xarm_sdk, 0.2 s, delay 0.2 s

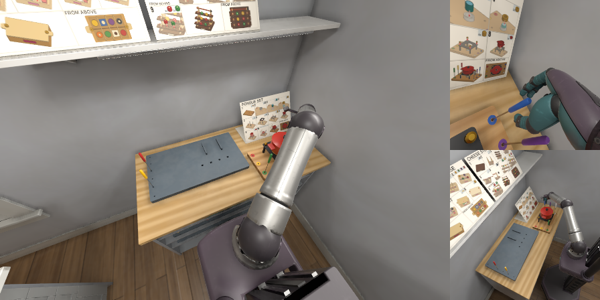R 531 -611 193, 6 -10 -99, 60 -79 11, 38, tips 13 20 124, 21 71 127, 4 75 125, -9 37 59, -22 41 52. Base. Camera 14 120 832, 60 -26 -76, -39 -92 0
arm.set_servo_cartesian([531.5, -611.4, 192.8, 173.5, 0.8, 36.9])
arm.set_gripper_position(339)
arm.move_thumb(13.5, 20.0, 123.8)
arm.move_index(20.7, 71.3, 127.4)
arm.move_middle(3.8, 75.3, 125.2)
arm.move_ring(-9.4, 37.4, 58.9)
arm.move_little(-21.8, 41.1, 51.9)
base.move(0.0, 0.0, 0.0)

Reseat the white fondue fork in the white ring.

arm.set_servo_cartesian([525.3, -611.3, 225.5, 173.5, 0.8, 36.9])
arm.set_gripper_position(305)
arm.move_thumb(15.5, 22.1, 124.8)
arm.move_index(23.6, 71.7, 125.4)
arm.move_middle(5.8, 71.3, 125.2)
arm.move_ring(-9.4, 39.4, 63.9)
arm.move_little(-21.2, 39.3, 58.1)
base.move(0.0, 0.1, 0.0)
